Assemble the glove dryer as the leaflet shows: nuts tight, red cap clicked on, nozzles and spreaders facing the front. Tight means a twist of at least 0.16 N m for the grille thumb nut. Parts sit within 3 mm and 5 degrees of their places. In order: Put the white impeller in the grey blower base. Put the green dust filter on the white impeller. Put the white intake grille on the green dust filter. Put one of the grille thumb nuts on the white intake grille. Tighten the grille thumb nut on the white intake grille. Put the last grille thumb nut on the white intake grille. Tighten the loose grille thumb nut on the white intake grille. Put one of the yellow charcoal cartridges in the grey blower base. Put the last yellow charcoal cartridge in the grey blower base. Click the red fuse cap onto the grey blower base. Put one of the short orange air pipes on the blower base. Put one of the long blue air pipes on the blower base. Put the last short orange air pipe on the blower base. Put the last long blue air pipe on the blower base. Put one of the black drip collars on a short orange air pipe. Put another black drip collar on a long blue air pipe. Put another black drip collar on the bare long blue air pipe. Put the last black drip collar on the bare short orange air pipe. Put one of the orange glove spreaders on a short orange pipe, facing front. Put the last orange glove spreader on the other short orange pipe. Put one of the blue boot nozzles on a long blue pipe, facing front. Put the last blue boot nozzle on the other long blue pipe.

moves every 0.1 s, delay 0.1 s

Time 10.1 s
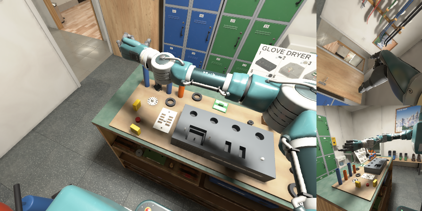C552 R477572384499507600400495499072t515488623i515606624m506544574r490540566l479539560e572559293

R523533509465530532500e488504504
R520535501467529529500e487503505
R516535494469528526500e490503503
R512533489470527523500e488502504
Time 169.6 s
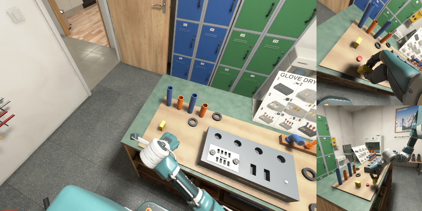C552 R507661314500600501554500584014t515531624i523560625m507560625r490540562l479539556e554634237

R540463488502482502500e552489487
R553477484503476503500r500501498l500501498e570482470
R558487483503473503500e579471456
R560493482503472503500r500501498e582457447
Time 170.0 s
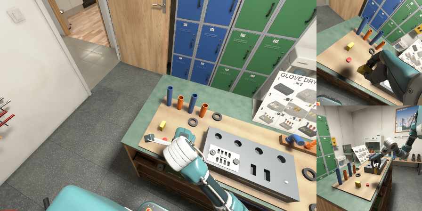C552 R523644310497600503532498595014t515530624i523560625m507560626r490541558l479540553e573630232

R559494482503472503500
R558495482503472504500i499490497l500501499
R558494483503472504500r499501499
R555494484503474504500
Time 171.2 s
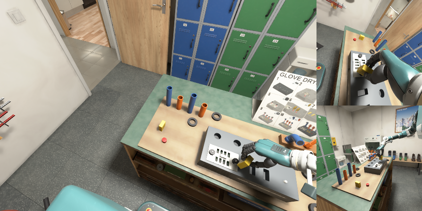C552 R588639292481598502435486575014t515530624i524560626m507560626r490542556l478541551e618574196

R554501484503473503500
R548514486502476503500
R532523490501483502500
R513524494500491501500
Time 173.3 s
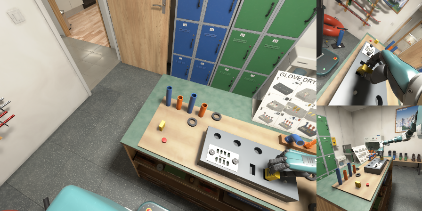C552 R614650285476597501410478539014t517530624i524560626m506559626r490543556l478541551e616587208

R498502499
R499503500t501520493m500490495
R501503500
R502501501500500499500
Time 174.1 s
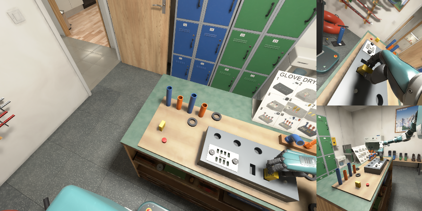C552 R614653286481598501409482538014t516530624i524560626m506559626r490543556l478541551e616588208

R494503499500500491500
R496502499500500495500
hold
hold
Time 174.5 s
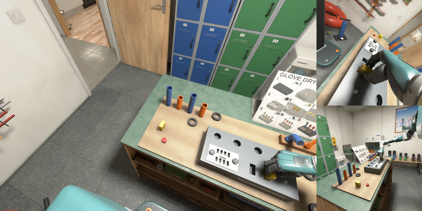C552 R613654286490600501408491538014t516530624i524560626m506559626r490543556l478541551e616586205

R496503499500500495500
R494507499500500492500
R494511499501500492500t501519494
R496512499501500495500
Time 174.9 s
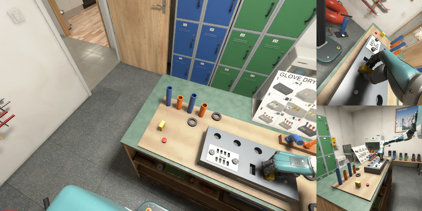C552 R612656286497600501408497538014t516530624i524560626m506559626r490543556l478541551e616585204

R498509499
R498503500500500499500
hold
hold
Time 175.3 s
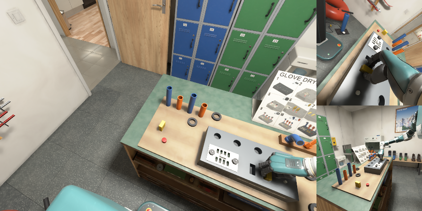C552 R611659286501600502408500538014t516530624i524560625m506559626r490543556l478541551e616586203

hold
Rt500510498i499495499m500495498
R499498499t501500500i500499500m500499500
Rt500499500i500501500m500501500
R499498500t500499500i500502500m500502500
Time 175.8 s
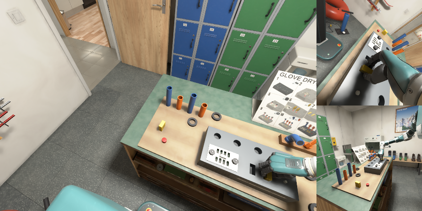C552 R612659286501600502408500538017t516528625i524560626m507560626r490543556l478541551e616586203

R499498500t500499500i500503500m500502500
R498495500t500498500i500503500m500503500
R497485500t500493499i500508499m500509499r500499502l500499501
R494476502t500495500r500498506l501498505
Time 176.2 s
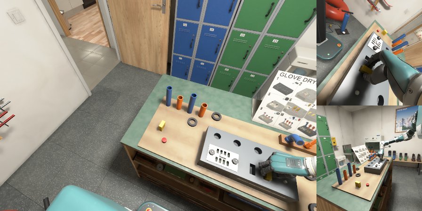C552 R611658286501600502408500538021t516527625i524563626m507562626r490543556l478541551e616585203

R480475510t500498500r500499505e504492502
R463481520499501500500r500499503e502500510
R451490528499502500500r500500502l500500502
R446498532r500500502l500500502
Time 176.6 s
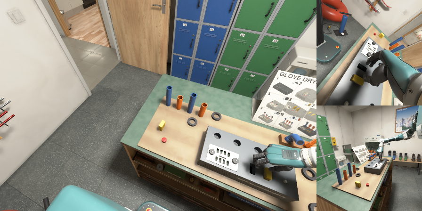C552 R604649290501600502408500539032t515523624i524570625m507570625r490541562l479539556e617583205

R444502532500501501500r500500502
R445502532500502501500r500500502l500500502
R445502531500502500500r500500502
R445502531500502500500
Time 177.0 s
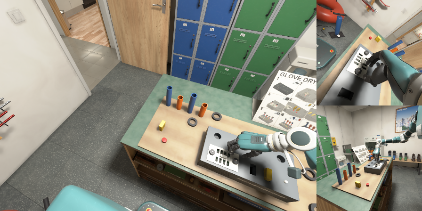C552 R583649303500600501409500541032t516523624i524570625m507571625r490541564l478539558e615591215

R445502532r500499501l501500501
R445502532501502500500r500499501
R445502532e480516540
R445501532500502500500
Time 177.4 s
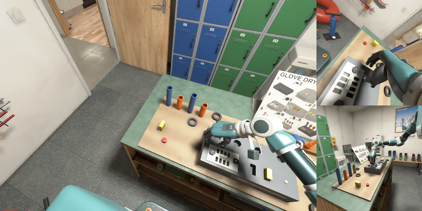C552 R561650316500600500410500543032t516523624i524570625m507571625r490540566l479539559e608600230

R445501532
R445502532500502500500
R445502532
R445502532501502500500
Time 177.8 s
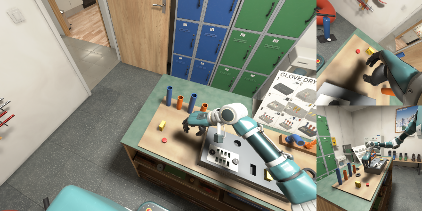C552 R536651330501600500411501545032t516523624i524570625m507571625r490540566l479539560e598606247

R445502532
R446502531500502500500
R449506530
R455511526
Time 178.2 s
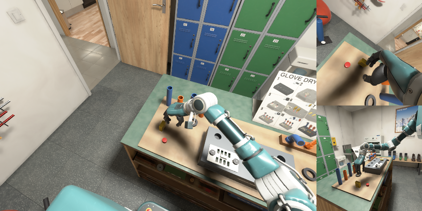C552 R517651342501600500412501547032t516523624i524570625m507571625r490540566l479539560e582609263

R471516516501501500500
R488518506
R499514499
R501507498
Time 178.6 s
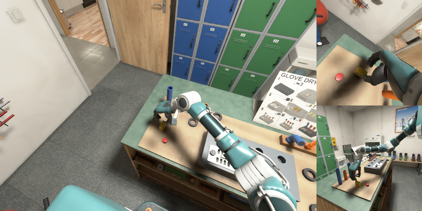C552 R505658349501600499412501548032t516523624i524570625m507571625r490540566l479539560e571610270

R500502499
hold
hold
hold
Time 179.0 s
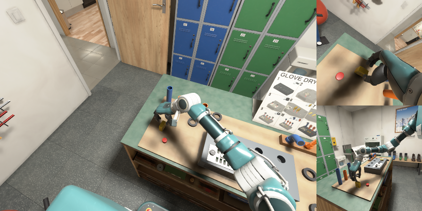C552 R505659349501600500412501548032t516523624i524570625m507571625r490540566l479539560e571610270

hold
R498509501500500501500
R497518502
R497521501
R497517500t499503500i499499500m500498500
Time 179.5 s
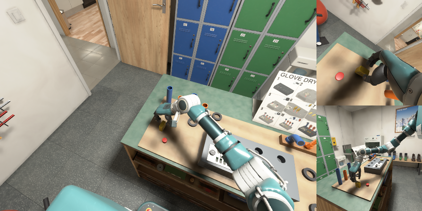C552 R505663349500600500412500548032t516523624i524570625m507571625r490540566l479539560e569611269

R498511499t499505500i499496500m500495500
R499506499t500505500
Rt500505500i500497500m500495500
R499501500t500505500i500497500m500495500
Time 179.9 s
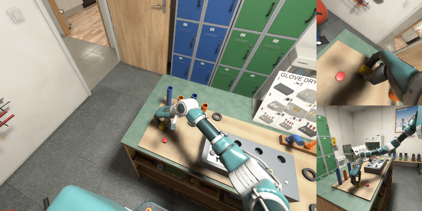C552 R504668349500600500412500548024t515527625i523567625m507567625r490540566l479539560e568613269

Rt500504500i500497500m500495500
Rt500505500i500497501m500495500
Rt500499500i500497501m499500500
R500500499i500496500
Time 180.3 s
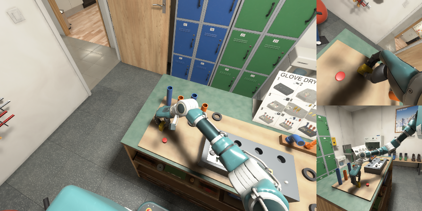C552 R504668350500600500412500548018t515530625i523564625m507562626r490540566l479539560e567613269

Rt500503499i500498499m500498499
R499493499t501513497i500496498m500494498r500500499l500500499
R499481499t502520494i499494498m500491497r500500497l500500497
R505468496t502523492i498490497m499490496l501500497
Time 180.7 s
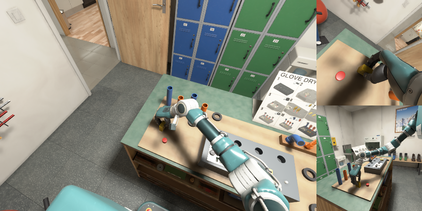C552 R505667349500600500412500548016t515530625i524562625m506562625r490540566l479539559e568613269

R516459489500500501500r500500497e527489496
R529462481500500502500m499489496r500500497l501501497
R542472473500499503500m500489495
R550483467500498504500r500500497
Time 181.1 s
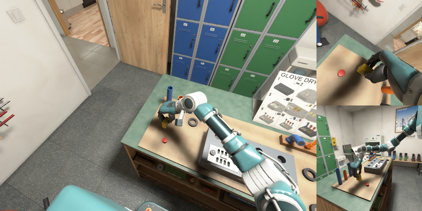C552 R511653346498600500412498548014t515533624i523563625m506562625r490540562l479539556e578609266

R553488465500498504500r500501497l500500498
R552489465499498504500
R552489467499498504500r500501497l500500498
R552489467499498504500
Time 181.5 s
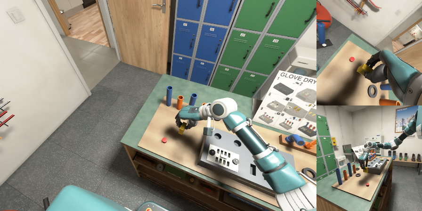C552 R531647333493600501411493546014t515532624i523562625m506562625r490541559l479540553e594608251

R552489466499498504500
R552489466500498504500t501520493r500501499l500501499
R552489467500498504500
R552489467500499503500
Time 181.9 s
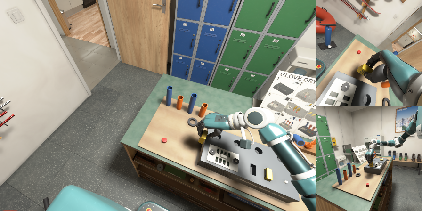C552 R553643320487599500411488544014t515532624i523562625m506562625r490541557l479540552e605603234

R552488467499499503500r499501499l500501499
R552489467499498504500e516477466
R552489468499498504500
R552489468500498504500
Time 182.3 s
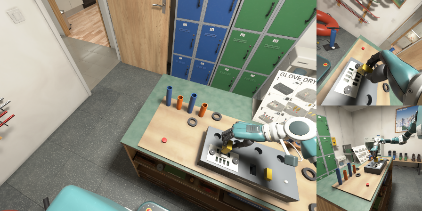C552 R575638307482598500411483542014t515532624i523562625m506562625r490542556l478542551e613595219

R551490467500498504500
R546501470500498503500
R537519476499499502500
R523530485
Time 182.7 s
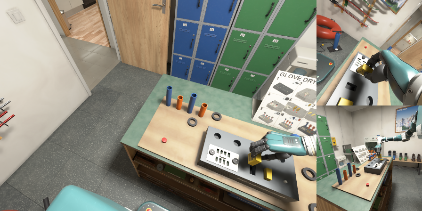C552 R596636295476597500411478540014t515532624i523562625m506561625r490542556l478542551e616587208

R509529494
R501519498
R498510499
hold
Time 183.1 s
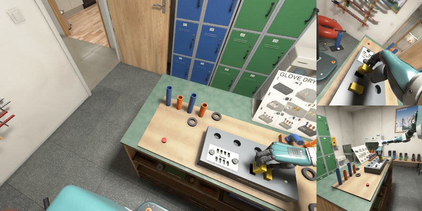C552 R602646291475597499411477540014t515532624i523562625m506561625r490542556l478542551e614590208

R498501500500500500500
R499500500
hold
hold
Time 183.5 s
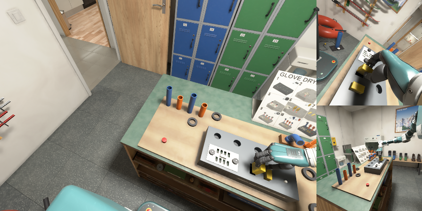C552 R602648291475597499411477540014t515532624i523562625m506561625r490542556l478542551e614591208

hold
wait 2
R499502499501499500500
R499504500501498501500
R499505500501497501500
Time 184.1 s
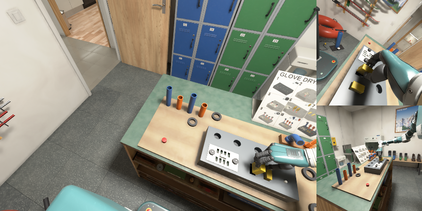C552 R602649291475597499411477539014t515532624i523562625m506561625r490542556l478542551e614591208

R499505500501497501500
R499505499
R500504500
R502502500
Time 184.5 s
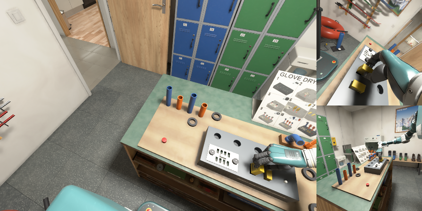C552 R602651291473596500410475536014t515532624i523562625m506561625r490542556l478542551e613593210

R502501501500500499500
R499502500500500497500
R496503499500500494500
R494504498501500491500
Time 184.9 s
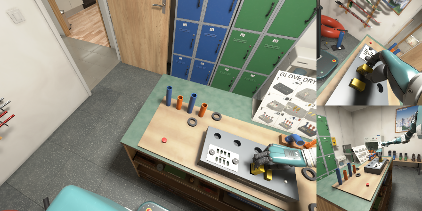C552 R603652291476597500409477536014t515532624i523562625m506562625r490542556l478542551e613593211

R493504499501500490500
R494503499500500492500i499490497m499488495r500501500e503493495
R496501499500500495500
hold
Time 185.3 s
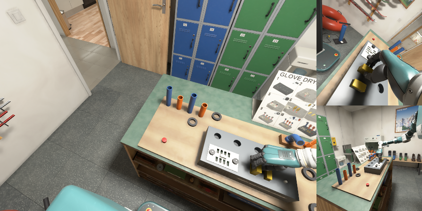C552 R601653291487599500407488536014t515532624i523562625m506561625r490543556l478542551e614591208

hold
hold
R497503500500500496500
R495506500500500492500
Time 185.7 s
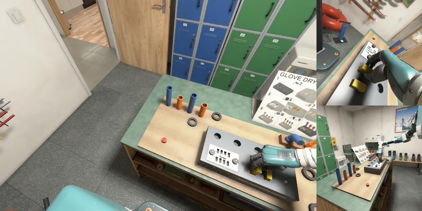C552 R601653291488599500407489536014t515532624i524562625m506561625r490543556l478542550e615590208

R494511499500500492500
R496513499500500495500
R497510499
hold
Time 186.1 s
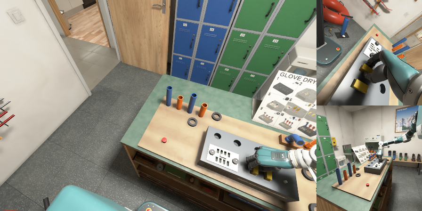C552 R600658291497600500407498536014t515532624i524562625m506561625r490543556l478542550e614590207

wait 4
R498499500
hold
hold
Rt500510497i500495498m500494497
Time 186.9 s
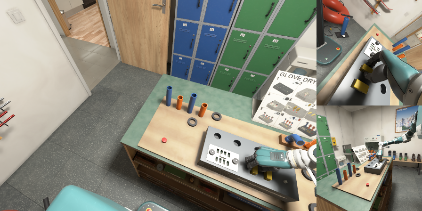C552 R600659291497600500407497536014t515532624i524562625m506561625r490543556l478542550e614591207

R498498499t501500500i500499500m500499500
Rt500499500i500501500m500501500
R499498500t500499500i500502500m500502500
R499498500t500499500i500503500m500503500
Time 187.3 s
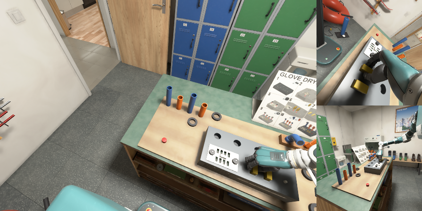C552 R600658291497600500407497536018t516530625i524563626m506562626r490543556l478542550e614591207

R499495500t500498500i500503500m500503500
R498486499t500493500i500507500m500507500r500498504l500499503
R496475500500501499500t500498500i500501500m500502500r500499503
R484468505500505499500t500494500i500505500m500506500r500498507l501498506
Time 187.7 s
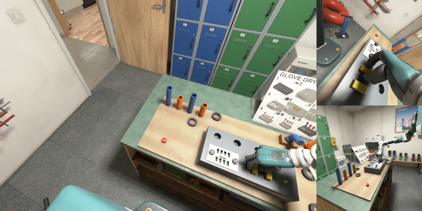C552 R600655291497600500407497536027t515526625i524568625m506568626r490542558l478541552e615590207

R470469511500510500500i500504500r500500504l501499503
R455482518500514500500r500500504
R447496522500517500500r500500502l501499503
R441505524500519500500r500500502
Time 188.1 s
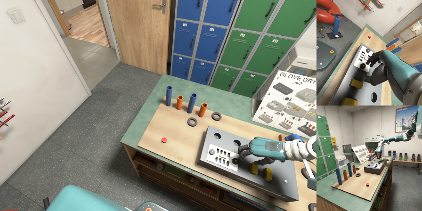C552 R587645297498600500413498549035t515522625i524572626m506572626r490541563l479540556e616587206

R441506524500519500500r500500502
R441506523500519500500l500500501
R441505523500519500500r500499501l500500501
R441505523500520499500r500499501
